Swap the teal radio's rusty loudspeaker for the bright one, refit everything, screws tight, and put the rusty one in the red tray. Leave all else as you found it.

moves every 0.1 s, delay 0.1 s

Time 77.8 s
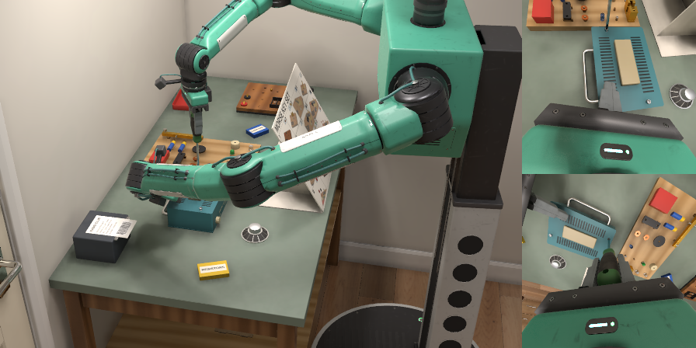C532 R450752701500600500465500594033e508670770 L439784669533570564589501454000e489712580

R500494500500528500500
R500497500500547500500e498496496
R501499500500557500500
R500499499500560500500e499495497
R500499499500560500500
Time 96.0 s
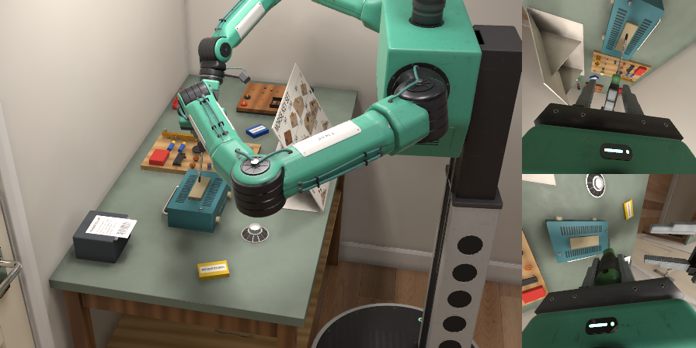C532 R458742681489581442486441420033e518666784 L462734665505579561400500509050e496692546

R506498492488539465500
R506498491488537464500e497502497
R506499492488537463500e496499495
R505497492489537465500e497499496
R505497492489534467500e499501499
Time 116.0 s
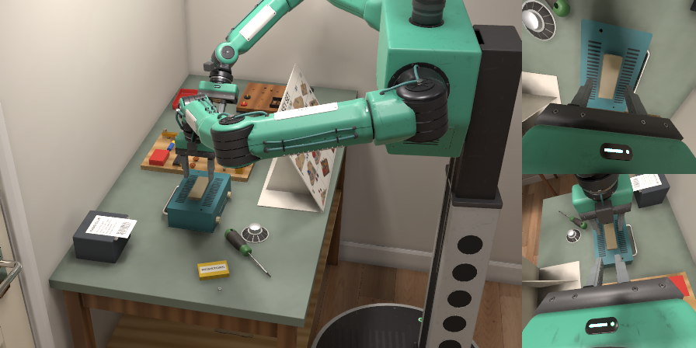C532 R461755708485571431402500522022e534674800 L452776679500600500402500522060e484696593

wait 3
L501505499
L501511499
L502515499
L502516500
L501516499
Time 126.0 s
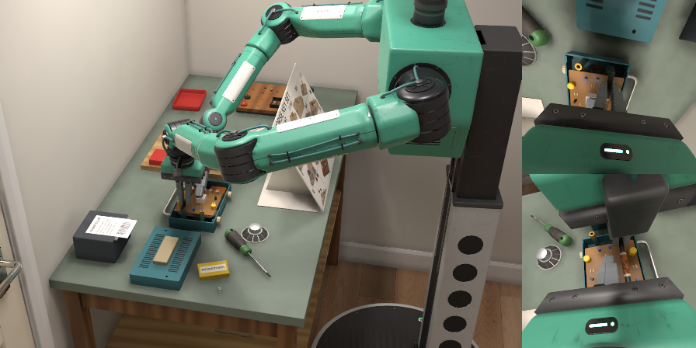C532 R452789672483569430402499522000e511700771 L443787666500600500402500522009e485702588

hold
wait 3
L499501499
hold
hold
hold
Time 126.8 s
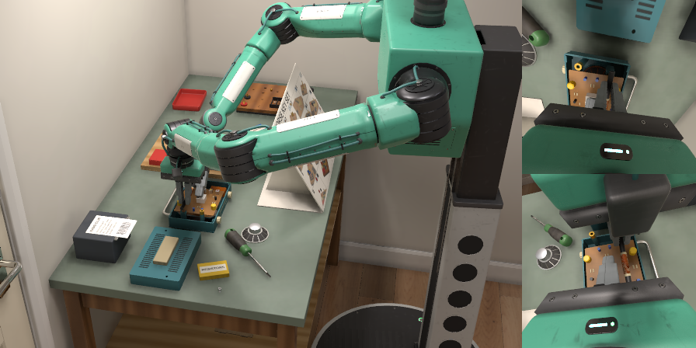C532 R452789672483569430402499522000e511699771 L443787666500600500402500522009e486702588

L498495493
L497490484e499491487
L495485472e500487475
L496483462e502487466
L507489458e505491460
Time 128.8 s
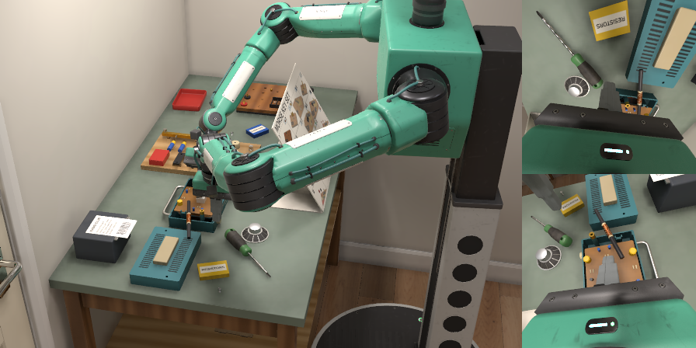C532 R452789672483569429402499522000e511699771 L466781637499600501402499519012e493695553

R504512502 L469507506503486499500
R505516502503499498500 L461509507503483499500
L464509506503485500500
L474507505502489500500
L486503502501494500500
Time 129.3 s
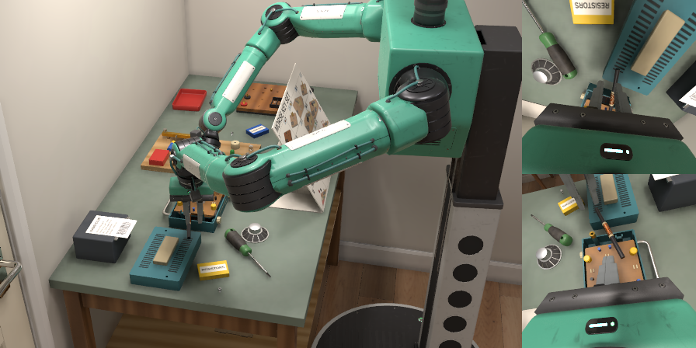C532 R452789672484570430402499521000e510699770 L449785640500600506400500494021e492700559

L495500501
R505516501 Le499497501
hold
hold
hold
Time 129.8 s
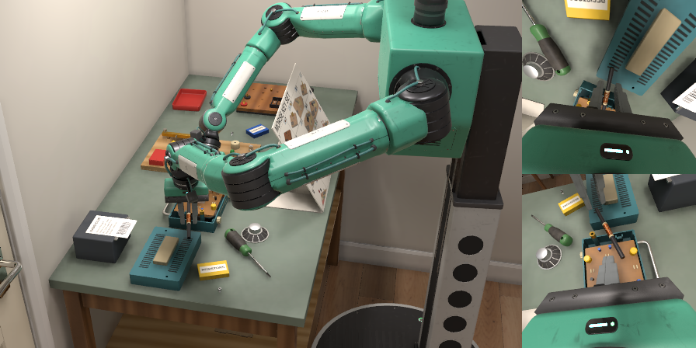C532 R452789672484569430402499521000e511700770 L448785640499600506400500492021e491699560

hold
hold
L499500501
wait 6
L500506501
L499512501
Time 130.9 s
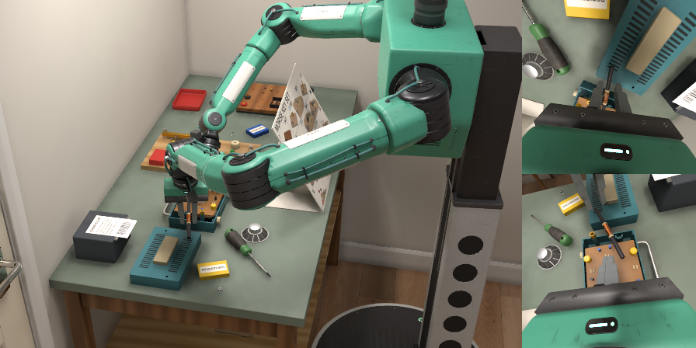C532 R452789672484569430402499521000e511700770 L448786641499600506400500492021e491700561

L499516501
L499517501500499500500
L500515501
L500512500
L500508500
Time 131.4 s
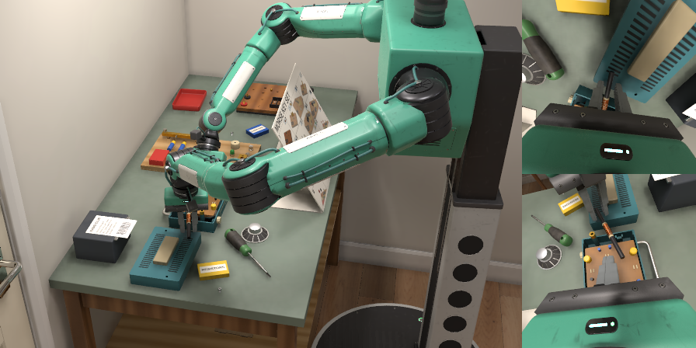C532 R452789672484569430402499521000e511700770 L447794641499600506400500491021e491704563

hold
hold
L500499500500500500479
hold
hold
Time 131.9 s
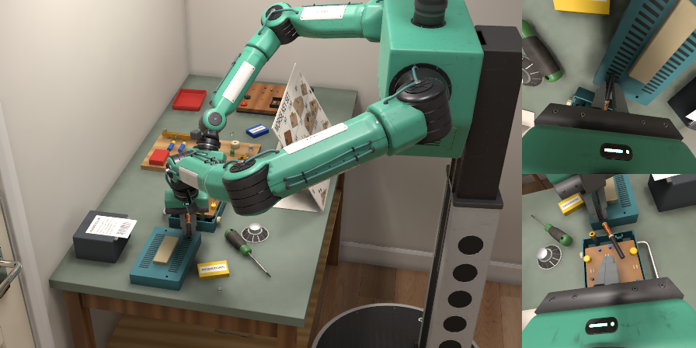C532 R452789672484569430402499521000e511700770 L448794641499600506400500491009e491705563

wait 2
L500495500498500500500
L500490500497500500500
L500488500496500500500
L500489499496500499500
hold
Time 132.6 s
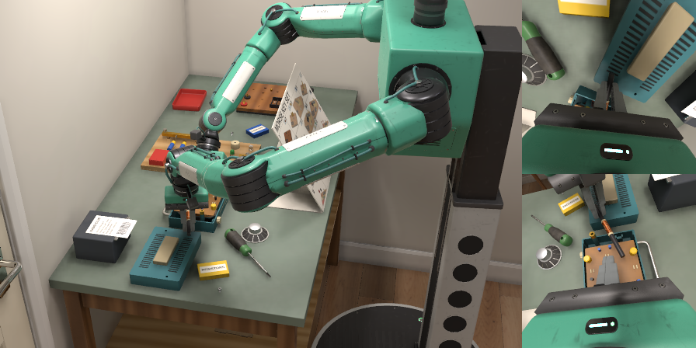C532 R452789672484569430402499521000e511700770 L448791641499600501400500491009e490702564

hold
L500500500
hold
L500499499
L499494493e500493495
L497487486
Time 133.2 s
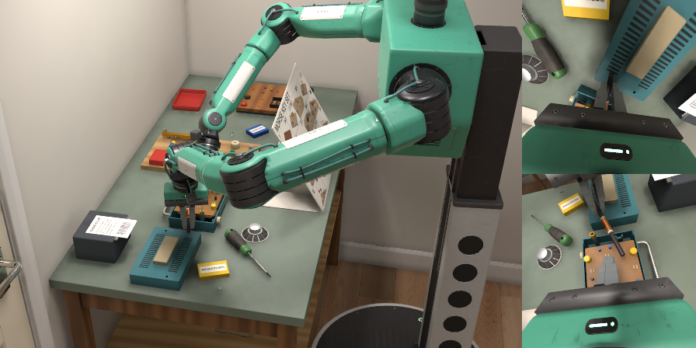C532 R452789672484569430402499521000e511700770 L448789640500600500400500491009e490700563

L500481478500501500500
L508479475500502500500
L526485480500504500500
L542494488500507500500
L552499494500508499500e510497479
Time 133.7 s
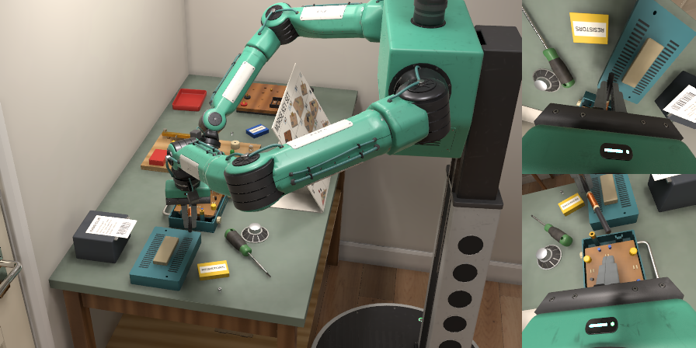C532 R452789672484569430402499521000e511700770 L455781630499600500400499496009e495695550

L554500495500508499500e510496480
L555500495500508499500e510498482
L556500494500508499500e510501484
L556500494500508499500e510503485
L553501494500508500500e509504488
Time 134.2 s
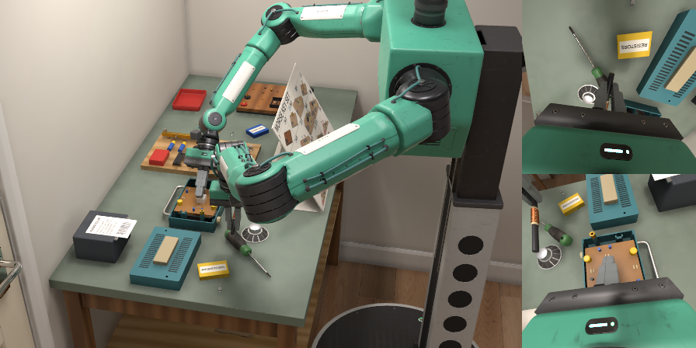C532 R452789672484569430402499521000e511700770 L484781627500600500401500511009e501694540

L546509495500507500500e507508493
L535518497500505499500e505514498
L520533498500503499500e502519505
L506542500
L500537500
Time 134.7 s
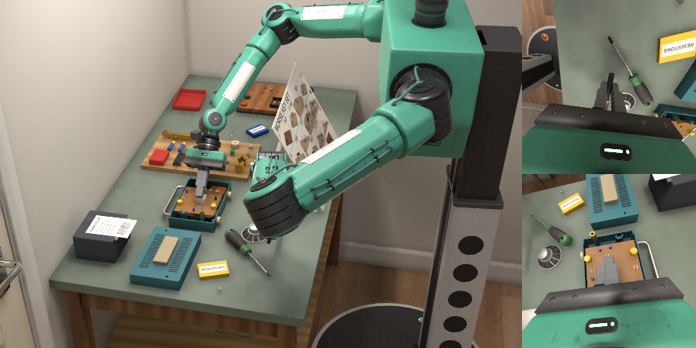C532 R452789672484569430402499521000e511700770 L503791625500600500402500521009e503702539

L500525500
L500516500
L500512500500500500512
L499506500
L499502500
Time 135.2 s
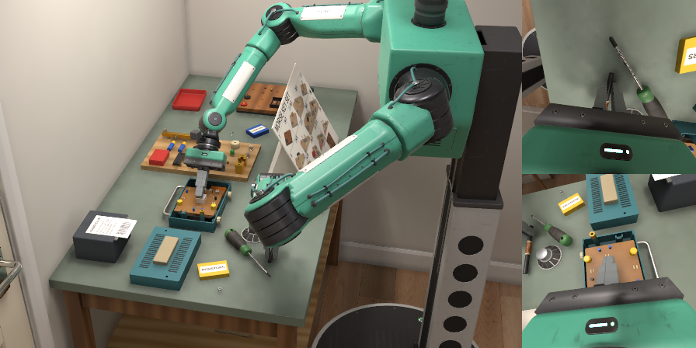C532 R452789672484569430402499521000e511700770 L503802625500600500402500521021e504707541

hold
hold
hold
L500491501
L499481501
L499468501
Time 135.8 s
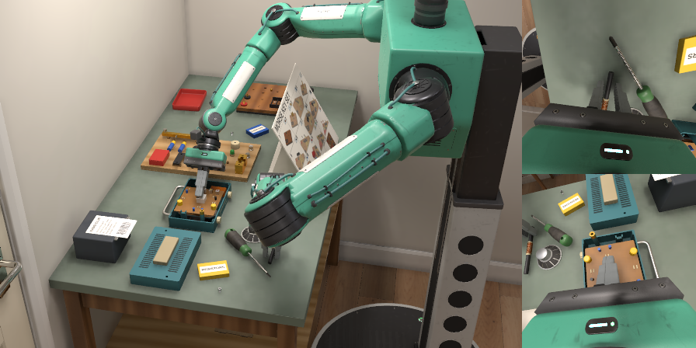C532 R452789672484569430402499521000e511700770 L502799625500600500402500521021e503705540

L499459501500500500507
L492459505e494475498
L484467509
L471481517
L460494523
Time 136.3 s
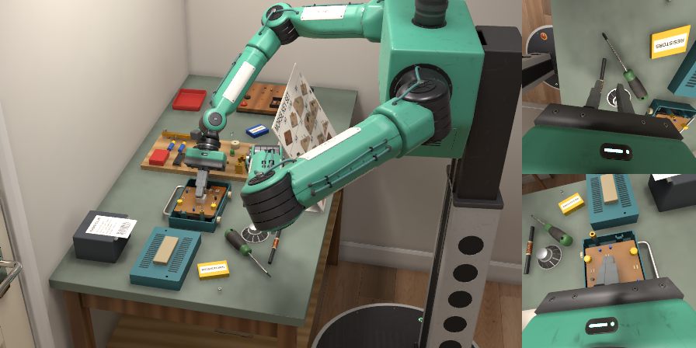C532 R452789672484569430402499521000e511700770 L495781628499600500402499521028e500695541

R504516502 L455499526
L454500526
L455500525
L455500526e485499533
L455500526
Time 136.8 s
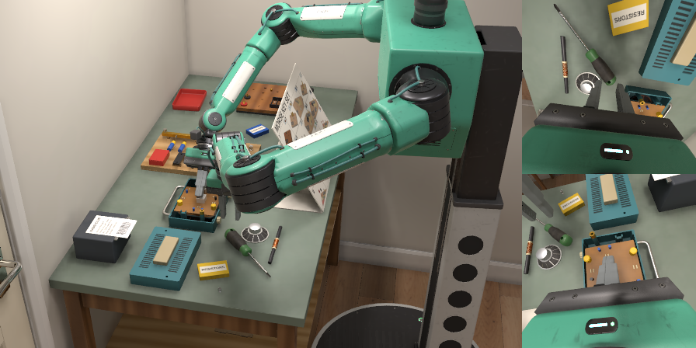C532 R452789672484569430402499521000e511700770 L471781642500600500402500521028e492696557

L454500525
L455501525
L455501525500501501500
L455500526e491503542
L458500527e492502545
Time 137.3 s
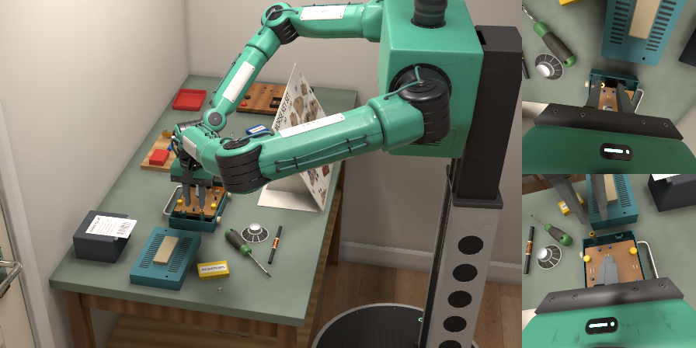C532 R452789672484569430402499521000e511700770 L447781656500600500402500522028e486697576

L471500533
L485501537
L495504531
L500506519
L501505507500500500500
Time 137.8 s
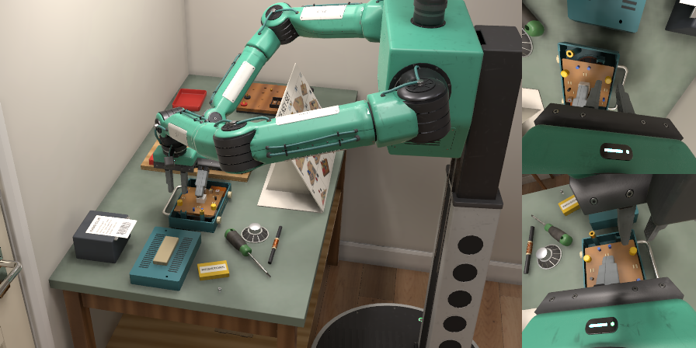C532 R452789672484569430402499521000e511700770 L438782671500600500402500522028e485700595

L500502502
L499501499
hold
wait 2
L500500499
L500500498
